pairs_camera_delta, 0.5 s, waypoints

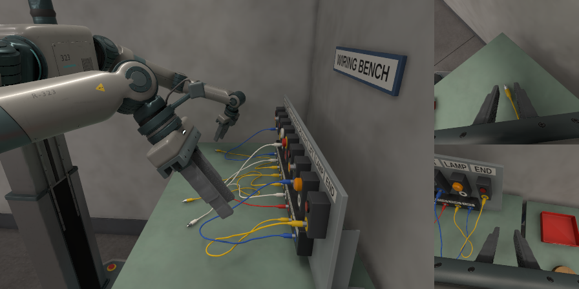R 15 108 485, 59 76 25, -11 38 -92, 34. L 9 -37 1444, -33 70 63, 65 -31 69, 35. Base. Camera 607, -3 -92 -38

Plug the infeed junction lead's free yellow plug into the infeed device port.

R: position x=+0 y=+0 z=+0 | L: position x=+3 y=+64 z=+24 rotation rx=+0.3 ry=-4.8 rz=-1.6 | base forward=+0 left=+0 turn_left=+0.0
